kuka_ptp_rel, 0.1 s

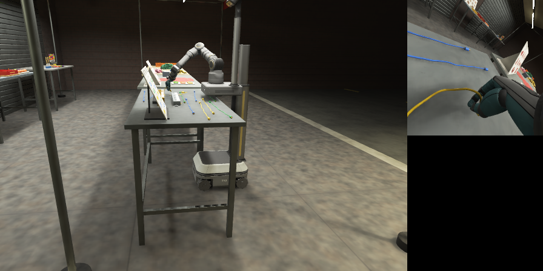R joints -112 -58 -118 118 69 -65 -63, 467 -168 859, -1 -1 -100, 50 -86 1, 0, tips 7 39 102, 15 38 102, 5 38 58. Torso joints 576. Base. Camera 528 2264 1203, -15 -94 -31, -99 16 2

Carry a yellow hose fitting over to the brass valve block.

GRIP(29.8)
SET_thumb({thumb_x -0.3, thumb_y 1.0, thumb_z 1.1})
SET_middle({middle_x 0.0, middle_y 0.5, middle_z 1.1})
